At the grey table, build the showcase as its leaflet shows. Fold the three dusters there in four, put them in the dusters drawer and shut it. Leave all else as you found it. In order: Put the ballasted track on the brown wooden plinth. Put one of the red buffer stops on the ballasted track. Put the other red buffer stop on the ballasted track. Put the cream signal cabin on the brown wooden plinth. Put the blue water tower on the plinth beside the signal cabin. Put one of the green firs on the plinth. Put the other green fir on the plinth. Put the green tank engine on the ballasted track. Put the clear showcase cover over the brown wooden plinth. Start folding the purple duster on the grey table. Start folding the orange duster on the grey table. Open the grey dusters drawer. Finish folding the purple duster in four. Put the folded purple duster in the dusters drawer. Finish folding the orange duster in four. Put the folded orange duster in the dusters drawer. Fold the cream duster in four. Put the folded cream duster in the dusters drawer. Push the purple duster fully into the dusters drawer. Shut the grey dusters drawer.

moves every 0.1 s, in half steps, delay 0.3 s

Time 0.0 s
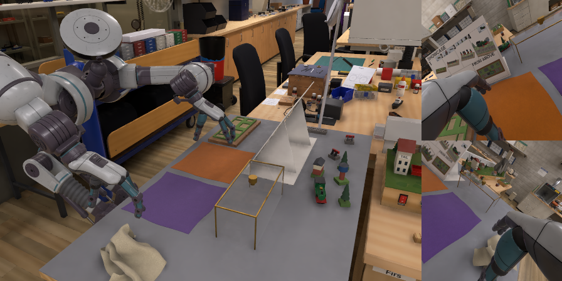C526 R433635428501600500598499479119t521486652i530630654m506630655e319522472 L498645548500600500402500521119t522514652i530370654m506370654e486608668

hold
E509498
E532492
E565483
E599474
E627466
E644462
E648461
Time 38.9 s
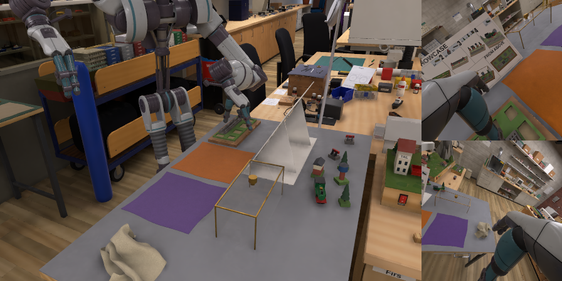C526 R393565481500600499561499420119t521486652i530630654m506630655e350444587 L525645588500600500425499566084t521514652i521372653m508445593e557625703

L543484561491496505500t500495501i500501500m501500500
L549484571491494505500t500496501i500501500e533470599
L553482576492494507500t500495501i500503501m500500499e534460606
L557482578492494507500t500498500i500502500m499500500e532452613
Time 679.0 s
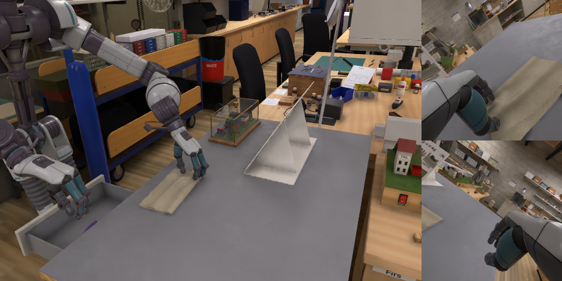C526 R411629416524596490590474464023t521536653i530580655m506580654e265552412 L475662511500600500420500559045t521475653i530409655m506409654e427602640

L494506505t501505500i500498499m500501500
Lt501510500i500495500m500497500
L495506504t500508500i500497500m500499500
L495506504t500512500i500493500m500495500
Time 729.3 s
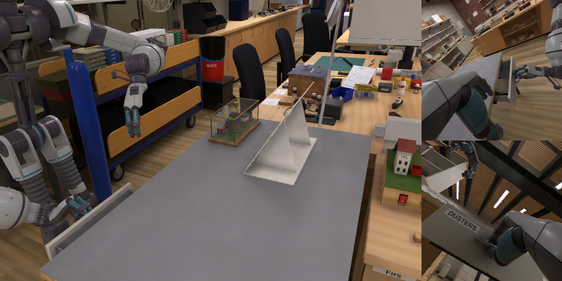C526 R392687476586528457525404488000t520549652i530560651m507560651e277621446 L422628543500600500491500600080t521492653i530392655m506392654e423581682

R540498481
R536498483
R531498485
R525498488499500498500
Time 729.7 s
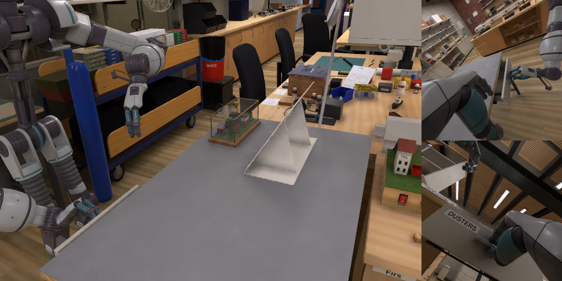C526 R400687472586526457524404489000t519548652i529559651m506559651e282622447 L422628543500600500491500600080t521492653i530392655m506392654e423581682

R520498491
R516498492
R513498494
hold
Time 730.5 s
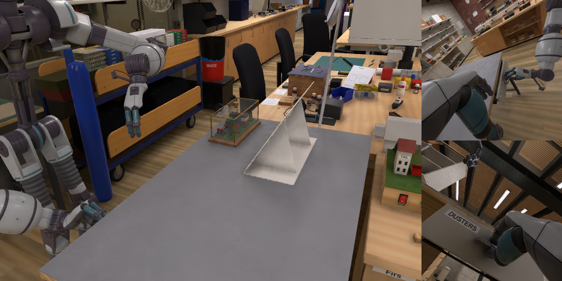C526 R406687469587526457523403489000t519548652i529559651m506559651e284623447 L422628543500600500491500600080t521492653i530392655m506392654e423581682

R513500494498502496500
R516500492497502493500
R518500491497502493500
R518500491497500493500
R518500491497500493500
R518500491497502493500
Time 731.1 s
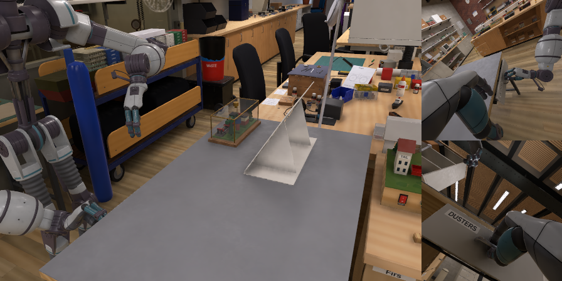C526 R408687468587522456520402491000t519549652i529559651m506559651e286624449 L422628543500600500491500600080t521492653i530392655m506392654e423581682

R518500491498502492500
R517500490497502490500
R517500490496500491500
R517500490496500491500t505525490
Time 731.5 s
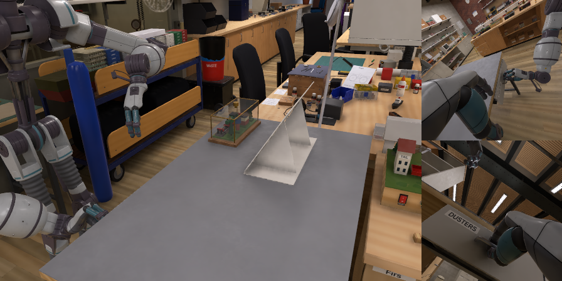C526 R410687467588516456515401493000t519549652i529559651m506559651e289626451 L422628543500600500491500600080t521492653i530392655m506392654e423581682

R518498491497500493500
R518498491497502495500t505525490i500489495
R515498490m500496498
R514500491
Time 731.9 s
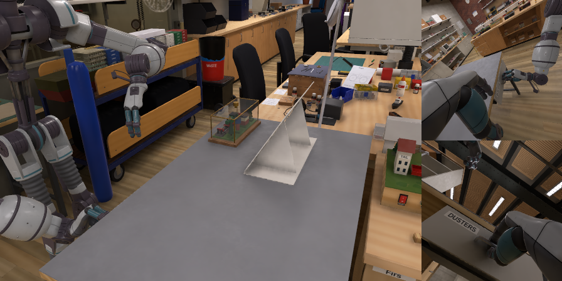C526 R412687466589510456509401495000t519549652i529560652m506560651e292628454 L422628543500600500491500600080t521492653i530392655m506392654e423581682

R512500492499500498500t505525490
R514498493
hold
hold
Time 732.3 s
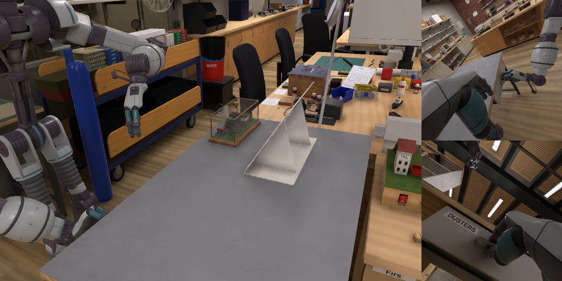C526 R414687465589509456508400496000t520550652i530561652m506560651e294628454 L422628543500600500491500600080t521492653i530392655m506392654e423581682

hold
R500500500500500500500
hold
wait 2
Rt505523490i499489495
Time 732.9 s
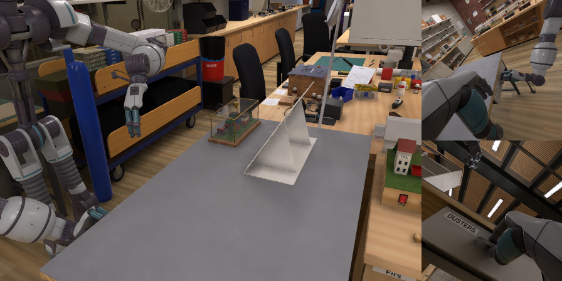C526 R414687465589509456508400496000t519550652i530561652m506560652e294628454 L422628543500600500491500600080t521492653i530392655m506392654e423581682

Rt504518492i500492496m500498499
R504500498t503511496i500497499m500500501
Rt502504498i501502501m500502502
R505500497t502507497i500499500m500501501
R507498497t503518492i499492496m500497498
R509498496t504524490i499489495m500495497
R511500495i499489495
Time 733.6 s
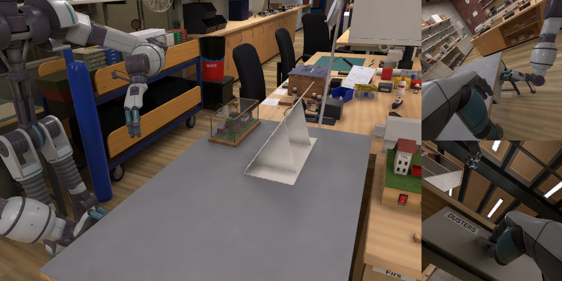C526 R414687465589509456508400496000t520550652i531561652m506561653e294628455 L422628543500600500491500600080t521492653i530392655m506392654e423581682

R513500494t505523491
Rm501496498
R511498495
R511498495t505523491i497489495m501495498
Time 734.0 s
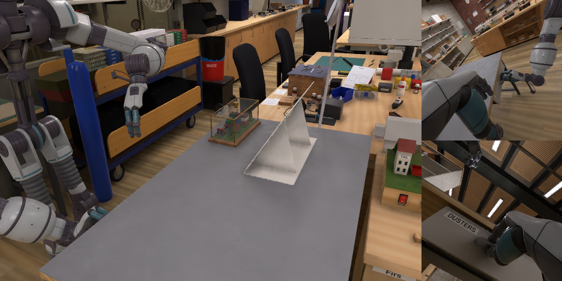C526 R415687464589509456508400496000t520552651i532560652m505560652e295628455 L422628543500600500491500600080t521492653i530392655m506392654e423581682

R513498494m501495498
R513498494
R513498494
hold
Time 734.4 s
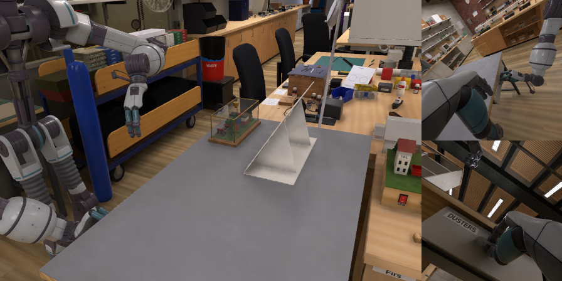C526 R416687464589509456508400496000t519552651i530561652m505560652e295628455 L422628543500600500491500600080t521492653i530392655m506392654e423581682

R512498492
R514498491
R502502499500500500500
R502500499
R502500499i499487494
hold
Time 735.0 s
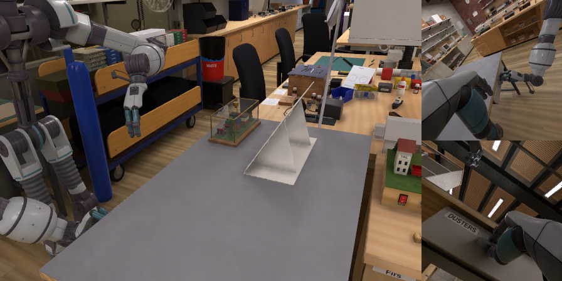C526 R416687464589509456508400496000t519552652i530561652m506560653e295628455 L422628543500600500491500600080t521492653i530392655m506392654e423581682

Rt505523490
hold
hold
R500498500t505520492i499490496m501497498
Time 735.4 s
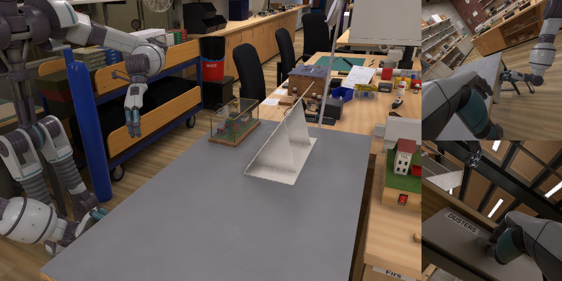C526 R416687464589509456508400496000t519552652i530561653m506561653e295628455 L422628543500600500491500600080t521492653i530392655m506392654e423581682

Rt504510497i499497499m500501500
R498498501t502497500i500507501m500508501
R496498502t502493502i500510502m500506502
R495498503t502494502i500508502m500508502
R495500503t501496501i500506501
R496500502t500496500i500504500m500506500
R498500501
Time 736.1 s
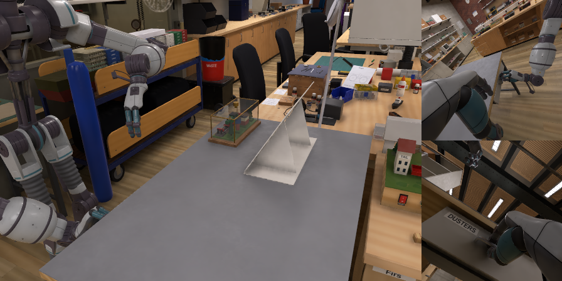C526 R416687464589509456508400496000t521547653i530568654m506567654e295628455 L422628543500600500491500600080t521492653i530392655m506392654e423581682

R498500501
R498500501t501496500i500504500m500504500
R496500502t501493500i500507500m500507500
Rt500491500i500509500m500509500
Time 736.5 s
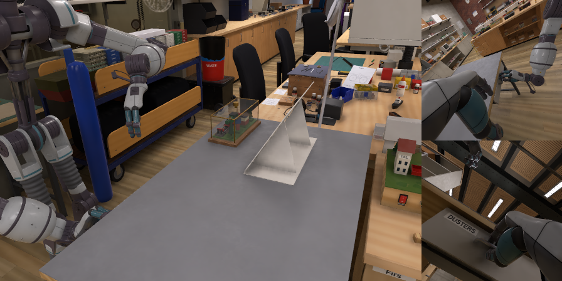C526 R415687465589509456508400496010t521543653i530573654m506573654e294628455 L422628543500600500491500600080t521492653i530392655m506392654e423581682

Rt500493500
hold
hold
hold
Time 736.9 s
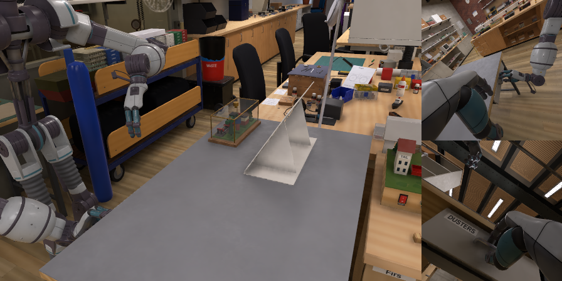C526 R414687465589509456508400496025t521535653i530581654m506581654e294628455 L422628543500600500491500600080t521492653i530392655m506392654e423581682

hold
hold
hold
R500498500
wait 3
R498500501
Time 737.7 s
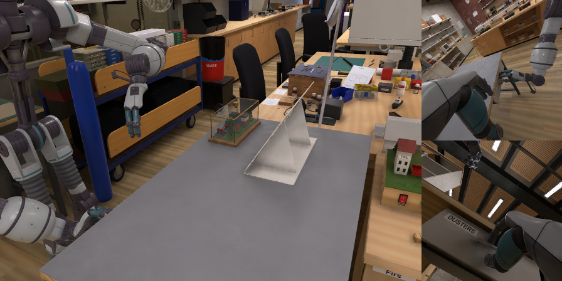C526 R415687465589509456508400496029t521533653i530583654m506583655e294628455 L422628543500600500491500600080t521492653i530392655m506392654e423581682

R493498503
R489500505
R489500505
R490500507
R489498505
R489500505
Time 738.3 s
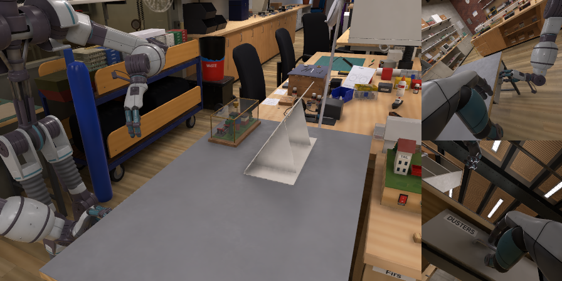C526 R413687465589509456508400496030t521533653i530583654m506583655e293628454 L422628543500600500491500600080t521492653i530392655m506392654e423581682

R489500505
R489500505
R489500505
R489500505
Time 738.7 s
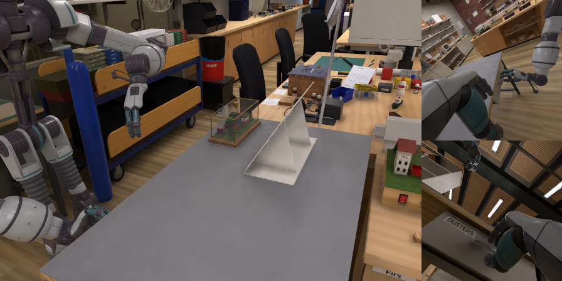C526 R411687467589509456508400496030t521533653i530583654m506583655e291628454 L422628543500600500491500600080t521492653i530392655m506392654e423581682

R489500505
R489500505
R489500505
R493500503
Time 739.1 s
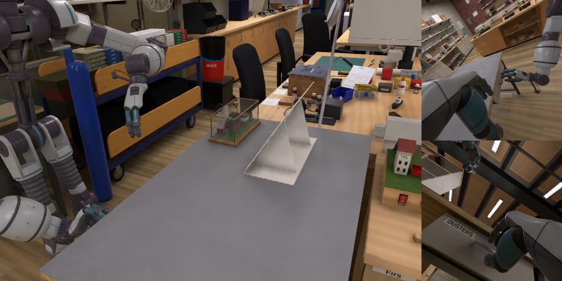C526 R409687468589509456508400496030t521533653i530583654m506583655e290628454 L422628543500600500491500600080t521492653i530392655m506392654e423581682

hold
hold
R498500501
R493498503t500499500i500501500m500501500
